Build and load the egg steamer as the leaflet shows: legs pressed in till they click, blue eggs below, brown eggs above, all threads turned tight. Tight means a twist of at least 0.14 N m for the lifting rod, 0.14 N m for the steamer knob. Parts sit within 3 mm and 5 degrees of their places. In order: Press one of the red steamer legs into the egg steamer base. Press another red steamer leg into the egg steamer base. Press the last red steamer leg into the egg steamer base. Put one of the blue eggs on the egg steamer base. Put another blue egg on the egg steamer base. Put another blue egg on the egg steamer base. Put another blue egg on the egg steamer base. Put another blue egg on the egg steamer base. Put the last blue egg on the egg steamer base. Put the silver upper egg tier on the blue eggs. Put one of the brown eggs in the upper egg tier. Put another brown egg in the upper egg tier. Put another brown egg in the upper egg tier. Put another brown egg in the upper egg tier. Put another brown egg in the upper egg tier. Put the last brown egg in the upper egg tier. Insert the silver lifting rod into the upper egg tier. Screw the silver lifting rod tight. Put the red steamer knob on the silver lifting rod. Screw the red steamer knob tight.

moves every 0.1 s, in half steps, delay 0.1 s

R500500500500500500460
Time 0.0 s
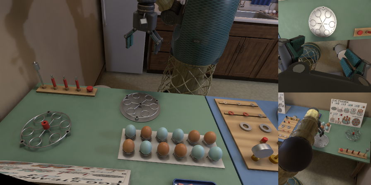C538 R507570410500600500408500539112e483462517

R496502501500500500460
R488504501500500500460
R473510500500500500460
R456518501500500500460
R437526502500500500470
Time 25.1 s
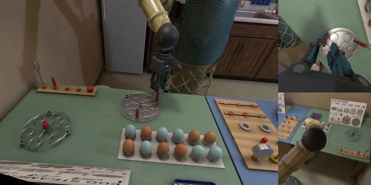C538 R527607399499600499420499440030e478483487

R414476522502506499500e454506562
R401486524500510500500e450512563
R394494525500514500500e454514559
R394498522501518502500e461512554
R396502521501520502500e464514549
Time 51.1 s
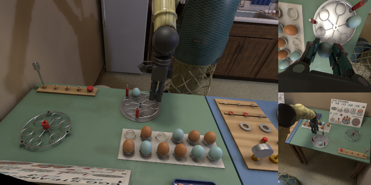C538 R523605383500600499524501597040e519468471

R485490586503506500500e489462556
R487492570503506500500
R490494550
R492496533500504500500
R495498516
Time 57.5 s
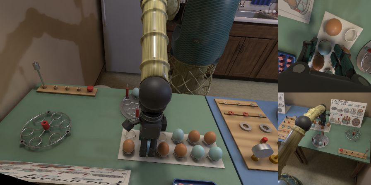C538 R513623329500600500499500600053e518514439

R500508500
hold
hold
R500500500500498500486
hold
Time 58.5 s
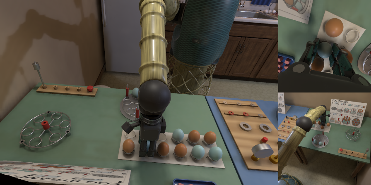C538 R513625329500600500498500600040e516516438

R501460502500494500500
R498446507500484500500
R493438518500476500500
R491440534500468500500
R482448556500466500500
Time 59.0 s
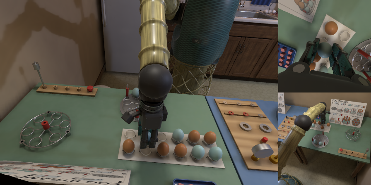C538 R512612332500600500484500599040e515509442

R475460574500466500500
R472472589500464500500e440438567
R469480596502464499500
R469488598502464499500
R469492598502464499500
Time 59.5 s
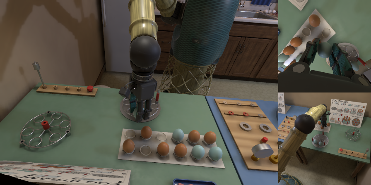C538 R505604354500600499453501588040e502491459

R470494600503466500500
R467496600501466502500e443468578
R469498598500464500500
R471498592502464499500
R476498578503466500500
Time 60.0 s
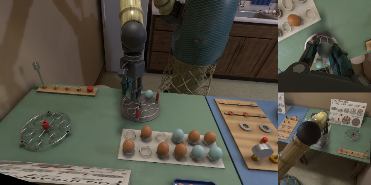C538 R496603380500600498426502567040e487481480

R483498560503468500500
R488498541503476500500
R494498525502484499500e480504523
R498500511e486506511
R500500503501498502500e496502501
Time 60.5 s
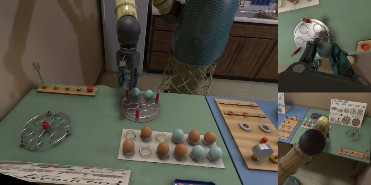C538 R492602393501600499413501548040e478479493

R500500500501500502500e502500499
hold
hold
R501508502
R503520500
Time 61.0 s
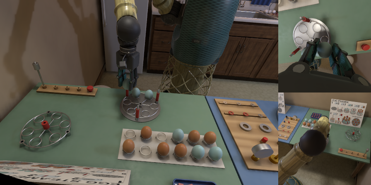C538 R492603393500600499412501548040e478479493

R501540502
R501558502
R501566502e492528473
R500566500
R500552500
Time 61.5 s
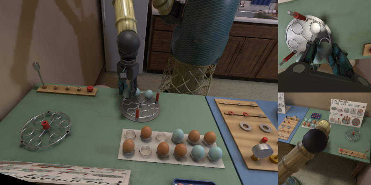C538 R493617393500600500412500548040e477484488

R501536502
R503522500
R503518500
R500510500
hold
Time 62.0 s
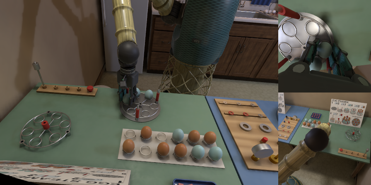C538 R492625393500600500413500548041e477488483

hold
R500498500
hold
hold
hold
R502500499500500500512
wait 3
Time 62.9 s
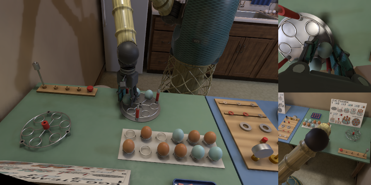C538 R492625393500600500412500548053e477488483

R501498502
R501492502
R501482502
R503462500500504500500
R504442499500508500500
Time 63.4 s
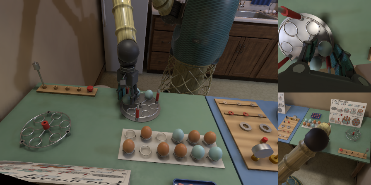C538 R492621393500600499413501549053e478486485

R508436491500516500500e513470518
R518440481500526500500e524472505
R535456464500534500500e542476479
R554468445502536499500e558484457
R568482431502536499500e567494440
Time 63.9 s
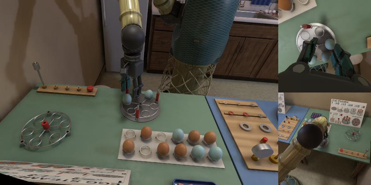C538 R498608388500600499426501567053e483479485

R576492425500536500500e573502430
R578498421500536500500e574508429
R580500420500536500500e577514430
R581506422498536501500e578520431
R582508423498536501500e579522436
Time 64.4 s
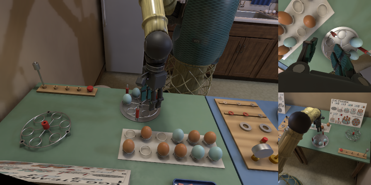C538 R519606367500600500453500588053e503480467

R581512424498536501500e578528437
R578514427497536500500
R570516437499536498500
R557514450500534500500
R539512466498528501500
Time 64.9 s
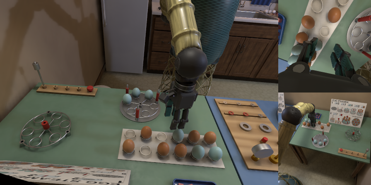C538 R540610348500600500486500599053e525488451

R526508481497518500500
R511504492499510498500
R503502498
hold
hold
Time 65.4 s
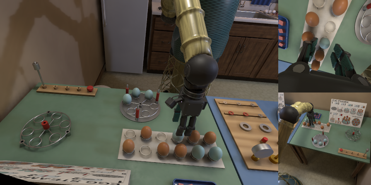C538 R545611344500600500498500600053e532491446

R500504500
R499514498
R499530498
R500540500e494520489
R500544500e494524489
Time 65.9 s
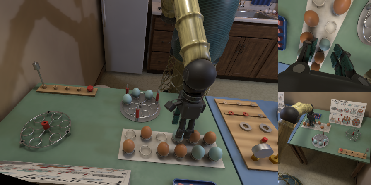C538 R545616344500600500498500600053e532493445

R500542500e499522488
R501532502e500516490
R500518500
R501510502
hold
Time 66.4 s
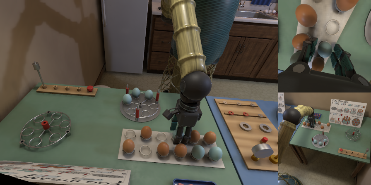C538 R545624344500600500498500600053e532498442

hold
R500498500
R500498500500500500486
hold
hold
hold
